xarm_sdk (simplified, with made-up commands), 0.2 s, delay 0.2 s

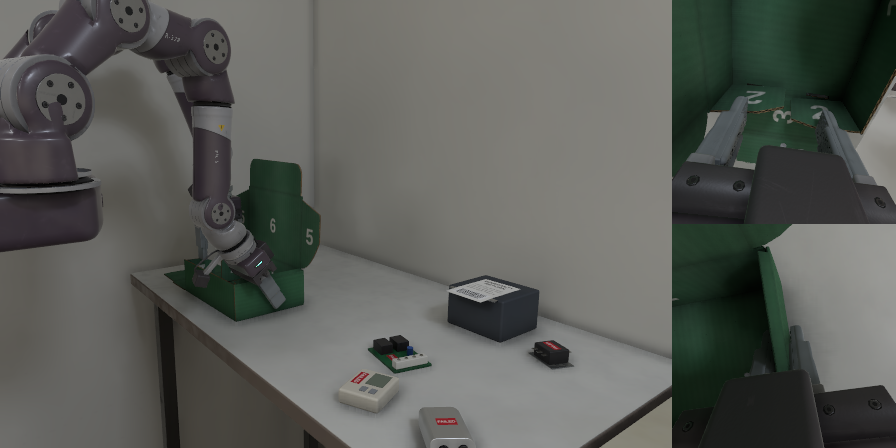R 449 -99 28, 55 0 -83, 0 -100 0, 14. L 444 125 80, 1 1 -100, -100 2 -1, 71. Base. Camera -67 -960 375, 60 77 -19, 79 -61 0
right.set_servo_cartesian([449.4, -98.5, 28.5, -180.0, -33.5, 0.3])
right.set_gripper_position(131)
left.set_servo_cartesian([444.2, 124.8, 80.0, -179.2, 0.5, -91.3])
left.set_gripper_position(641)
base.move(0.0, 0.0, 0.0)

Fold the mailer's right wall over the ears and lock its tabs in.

right.set_servo_cartesian([450.0, -97.8, 15.9, -179.9, -33.8, 0.5])
right.set_gripper_position(82)
left.set_servo_cartesian([441.8, 125.2, 67.8, -180.4, 0.2, -91.2])
left.set_gripper_position(664)
base.move(0.0, 0.1, 0.0)
